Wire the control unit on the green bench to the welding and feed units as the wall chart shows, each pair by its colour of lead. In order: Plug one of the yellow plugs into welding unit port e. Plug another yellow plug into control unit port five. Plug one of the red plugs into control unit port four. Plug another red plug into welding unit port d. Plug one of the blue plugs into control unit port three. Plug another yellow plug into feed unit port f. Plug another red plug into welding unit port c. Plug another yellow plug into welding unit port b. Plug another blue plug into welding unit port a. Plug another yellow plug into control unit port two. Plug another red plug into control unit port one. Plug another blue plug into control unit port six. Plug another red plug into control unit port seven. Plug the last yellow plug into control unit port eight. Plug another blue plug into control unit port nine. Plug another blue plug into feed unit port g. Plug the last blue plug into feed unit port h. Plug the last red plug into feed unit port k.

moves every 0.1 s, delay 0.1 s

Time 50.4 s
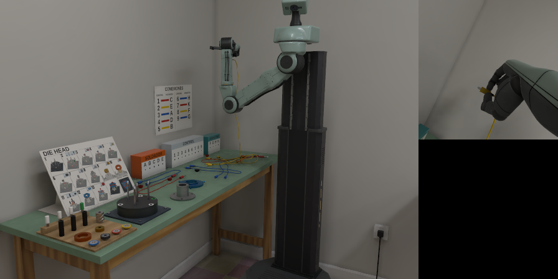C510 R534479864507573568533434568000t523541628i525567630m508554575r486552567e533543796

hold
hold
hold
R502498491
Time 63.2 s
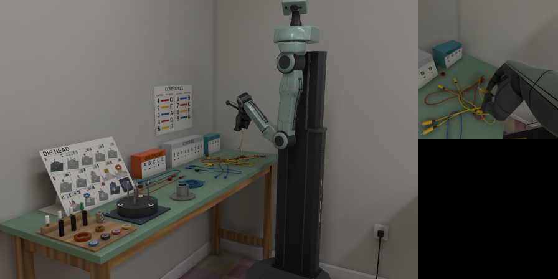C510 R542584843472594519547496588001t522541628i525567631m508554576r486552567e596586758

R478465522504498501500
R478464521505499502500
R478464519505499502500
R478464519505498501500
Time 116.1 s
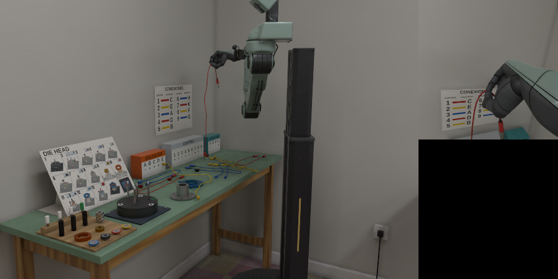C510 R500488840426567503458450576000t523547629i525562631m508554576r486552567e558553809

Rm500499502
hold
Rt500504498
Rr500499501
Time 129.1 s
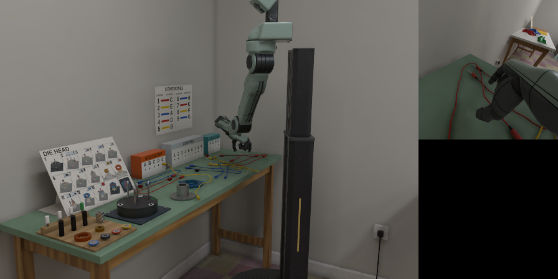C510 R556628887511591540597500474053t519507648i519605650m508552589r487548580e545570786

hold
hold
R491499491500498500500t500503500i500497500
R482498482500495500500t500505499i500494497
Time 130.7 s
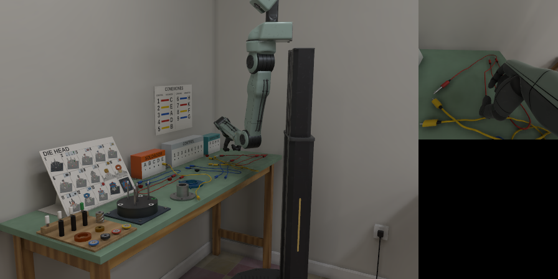C510 R534625865481592534587500549014t522532629i523578631m508552590r487548580e556586748

R489499488500481500500t501501499i501497499m500500499r500500499
R488499488499481500500t500501500i500499500m500501500r500501500
R488499488499482500500r500501500
R488499488500482500500t500503499i500497499m500500499r500500499
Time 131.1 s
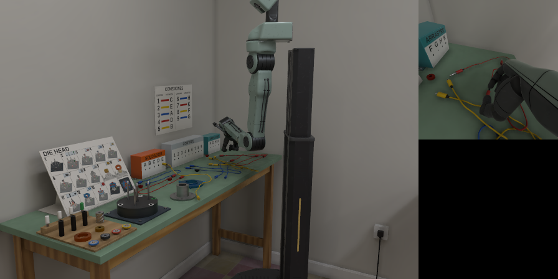C510 R528625859473593526569500572011t522534629i524576630m508553589r487549579e559587741

R488500488500481499500t500501500i500501500m500499500r500499500
R488499487500481499500
R487500487499481500500m500500501r500500501
R486500487499481500500
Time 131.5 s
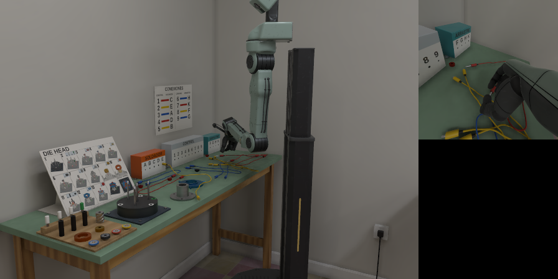C510 R522625853468593517546499589010t522536629i524577630m508552589r487548579e562587735

R485501486500482500500
R484501485500482500500
R483503483499481499500
R482505482499482499500
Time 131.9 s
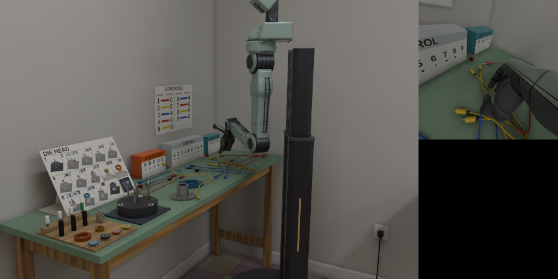C510 R516625846466594507519500598010t522535629i524577630m508552590r487548580e563587732

R485512486500488500500
R490517490500494501500
R495512494
R499504498
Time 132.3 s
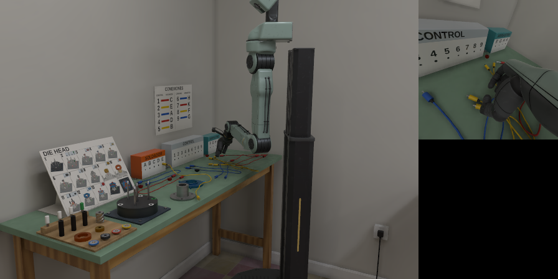C510 R510631840466594501503500600010t522535629i524577630m508552590r487549580e564587729

hold
hold
hold
R500500497500504500500
R500500495500508500500
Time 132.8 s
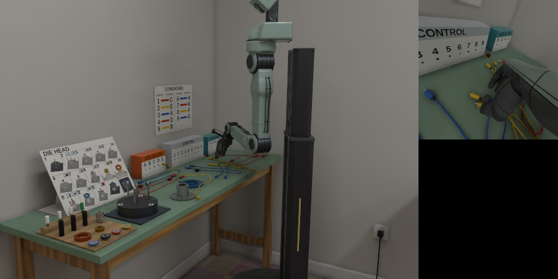C510 R510631840466594501505500600010t522535629i524577630m508552590r487549580e564587729

R500500495500511500500
R500499498500514500500
R499500499500515500500
R499500499500514500500
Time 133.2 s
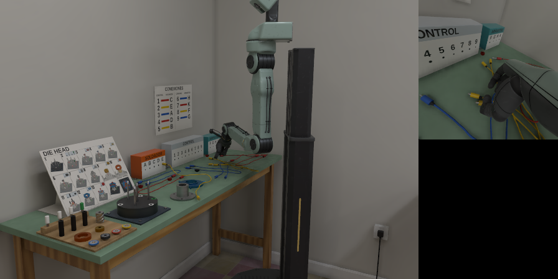C510 R510631839466594508523500597010t522535629i524577630m508552590r487549580e565587728

R500501496500512499500
R500500494500509499500
R500500496500505500500
hold
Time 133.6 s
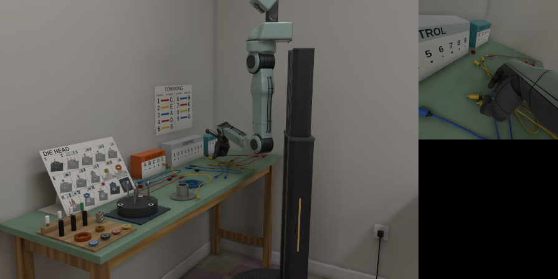C510 R510631837468594513539500592010t522535629i524577630m508552590r487549580e566587728

hold
hold
hold
R491507503500501500500
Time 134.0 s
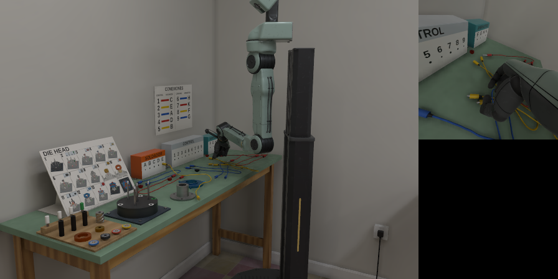C510 R510631837468594513539500592010t522535629i524577630m508552590r487549580e566587728

R483515506500502500500
R483520507500503500500
R488523505
R493520503500501500500
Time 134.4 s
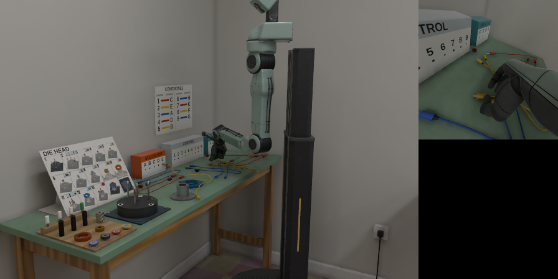C510 R504638840469594514542500591010t522535629i524577630m508552590r487549580e563587733

R499515500
R500507499
R500502500
hold
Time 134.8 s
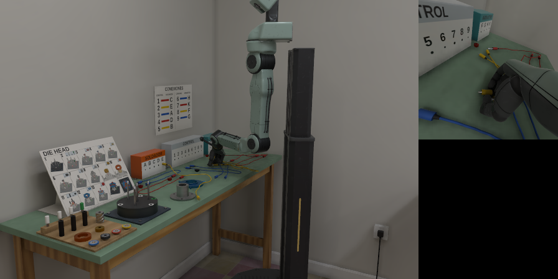C510 R503643840469594514543500590010t522535629i524577630m508552590r487549580e562587733

R500500500
Rt500502500i500499500
Rt500505500i500495500
hold
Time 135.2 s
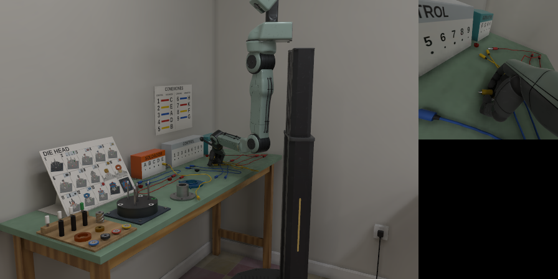C510 R503643840469594514543500590009t522536629i524577630m508552590r487549580e562587733

Ri501495500
Ri501495500
Ri501495500
Rt500499499i500498499
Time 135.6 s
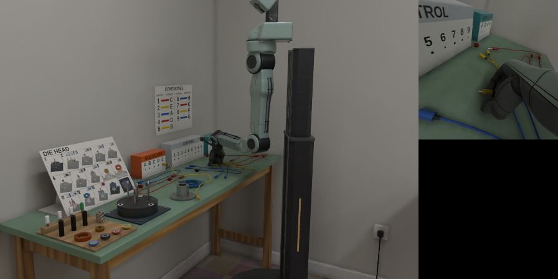C510 R503643840469594514543500590002t522540629i524571631m508552590r487549580e562587733

Rt500504498i500495498m500500497r500500497
Rt501508496i501492496m500499496r500500496
hold
Ri501494498m500500496r500500497
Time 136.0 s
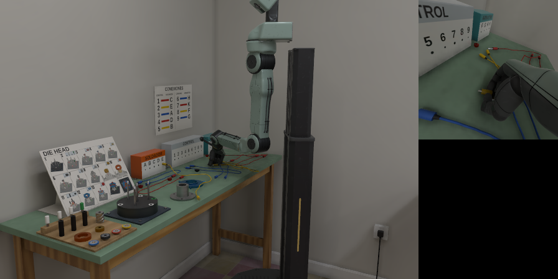C510 R503643840469594514543500590000t522540628i525568630m508552587r487549577e562587733

Rt500504499i500497499m500500496r500500497
Rm500500496r500500497
Ri501496499m500500496r500500497
Rm500500496r500501497
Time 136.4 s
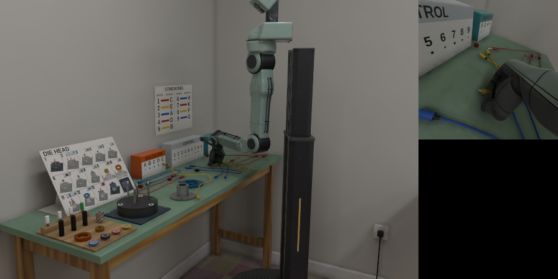C510 R503643840469594514543500590000t523540629i525568630m508552582r487549573e562587733

hold
R500499500t500505498m500501498r500501497
R501490500
R501478500
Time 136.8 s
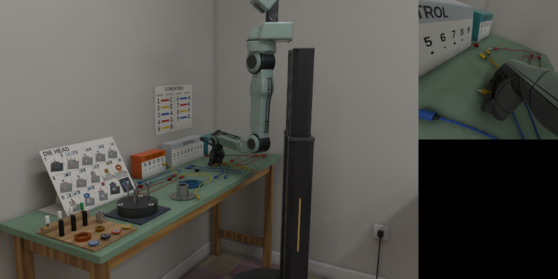C510 R503643840469594514543500590001t522540629i525568631m508552578r487550570e562587733

R495470504500505499500m500501499r500501499
R486469509499510499500
R478474513499513499500t500506498i500495498r500501499
R475482515499515498500t501507497i501494497m500500499
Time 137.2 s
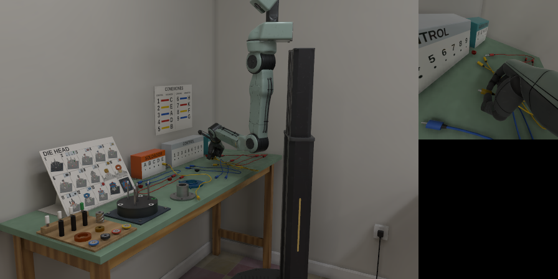C510 R499630842471594517551500586001t522541629i525568631m508554577r487551568e556587740

R474492515499512498500t501508497i501493497
R476502514499507499500t501508496i502492496
R481508511499504500500t501509496i502491495m500501499
R487511507
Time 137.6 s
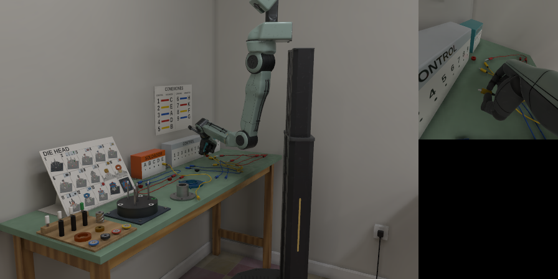C510 R489629849476595520564500577000t523541629i525567631m508553576r487551568e545584751

R494508504
Rt500508496i500492496r500501499
R500499500t500507497i500493497
Rt500504498i501496498
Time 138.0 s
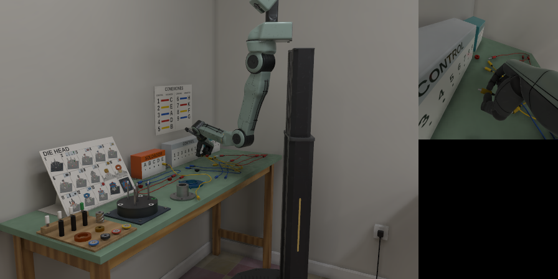C510 R486631850476595520565501576001t523541629i524567631m508554575r487552567e544583752

hold
Rm500499501r500499501
hold
hold
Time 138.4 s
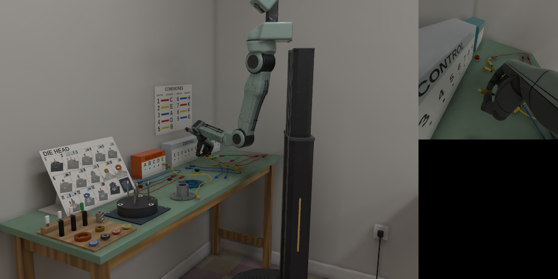C510 R486631850476595520565501576001t523541629i525567631m508554576r487551567e544583752

R489503506500498499500
R478505513499497498500
R473503516499497499500t500505498
R474501515499497499500t500506497i500494497
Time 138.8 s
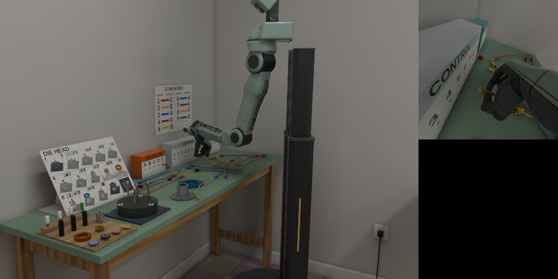C510 R480633854477596518563500578001t523541629i525567631m508553576r487551568e538581758

R482500510t500507497
R489499506t501508496i501493496r500501500
R494499503t500507497m500501499
R496499502t500504498i501496498
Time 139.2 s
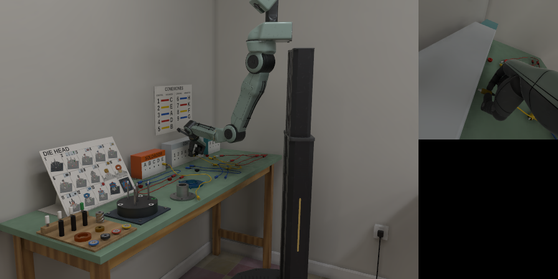C510 R473633858477596517561500579000t523541629i525567631m508553576r487552568e532578762

R497500501
Rm500500501
Rr500499500
hold
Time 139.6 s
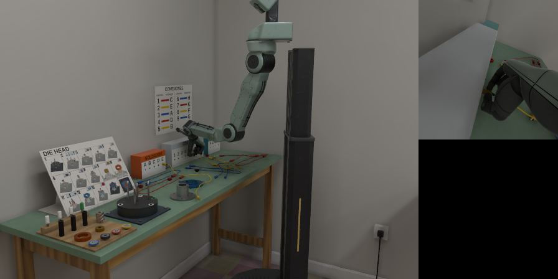C510 R472633858477596517561500579001t522541629i525567631m508554576r487552568e532578762

Rt500506498i501494497m500499501r500499501
Rt501510496i502491495m500499501
Rt501513494i502488493
R498500501m500500499r500501500
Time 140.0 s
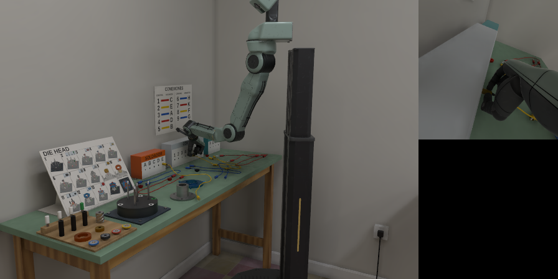C510 R472633858477596517561500579000t522541629i525567631m508553577r487551569e532578762

R497500503t501513494i502487493r500501499
Rt502516492i503485491
R498499502t503518490i504483489
Rt503521489i504480487
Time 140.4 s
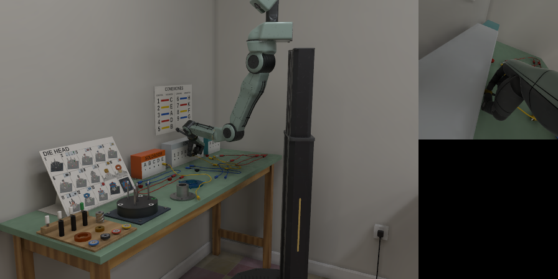C510 R472633859477596517561500579000t522542629i525567631m508553576r487552568e531577763

Rt504523487i504478485
R499500501t505526484i506475482
Rm500501499
hold
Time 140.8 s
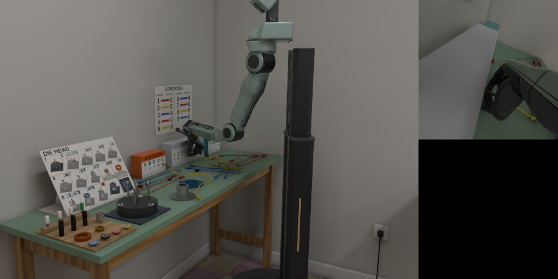C510 R471633859477596517561500580000t522542629i525567631m508553576r487552568e531577763

R497499503
R494499504
R492499505
R490498505
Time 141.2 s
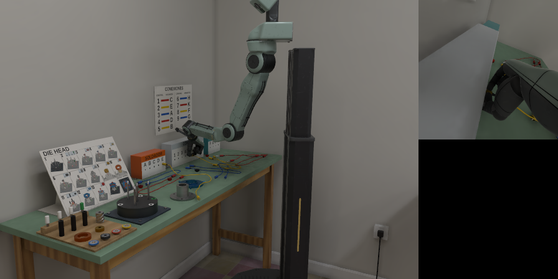C510 R471633859477596517561500579000t522542629i525567631m508554575r487552568e530577763

R489498506
R490498506
R490499505
hold
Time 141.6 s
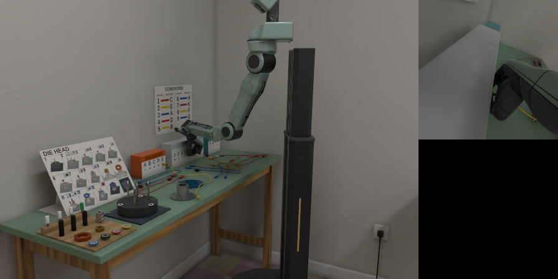C510 R469633860478596517561500579000t519543628i524567632m508554575r487552568e529576765

hold
hold
R491500505
hold
R490501505
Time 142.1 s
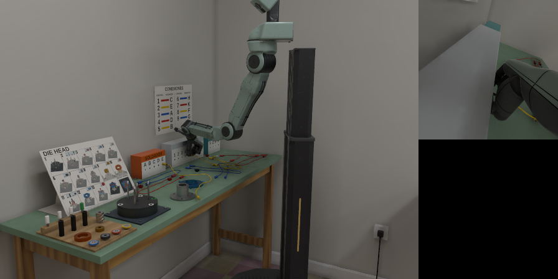C510 R469633860477596517561500579000t519543628i524567631m508554575r487552568e529576765

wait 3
R490501505
R490501506
hold
hold
R495501504
R499500502
